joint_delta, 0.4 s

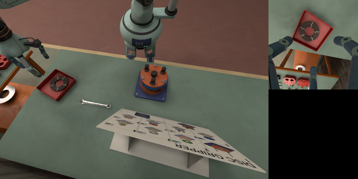R joints 48 52 32 8 89 -18, 449 -484 192, 0 1 -100, 87 -48 0, 99, tips 0 -58 146, 50 29 146, -50 29 146. Torso joints 224. Base. Camera 806 -47 614, -48 -2 -88, 1 100 -2

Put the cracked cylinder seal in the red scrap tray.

R502369726499408486501t500499501i500500500m500500500 B500500500
